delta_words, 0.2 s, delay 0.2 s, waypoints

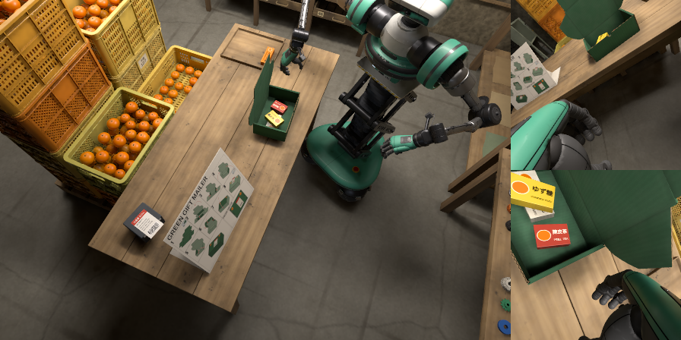R 211 1268 1222, 46 87 15, -88 48 -7, 53, tips 15 15 125, 21 83 125, 4 83 125, -12 84 122, -26 82 111. L 602 1244 732, 0 100 0, 98 0 -20, 36, tips 15 -22 124, 21 -72 125, 4 -72 126, -12 -73 122, -28 -75 109. Base. Camera 1409, 1 89 46, 100 -1 0

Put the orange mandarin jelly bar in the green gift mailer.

R left 37 down 26 away 94 tipaway 4 cw 13 tipleft 8 open 1t500497500i500499500m500499500r500499500l499503499 L right 0 open 1t500500500i500500500m500500500r500501500l500500500 B500500500
